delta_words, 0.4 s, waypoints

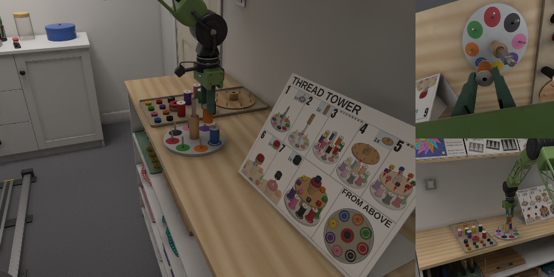R 0 431 956, 0 100 0, -39 0 92, 31. Base. Camera 1369, 0 48 88, 100 0 0

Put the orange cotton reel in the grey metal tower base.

R left 21 down 13 near 42 tipaway 0 close 31 B500500500
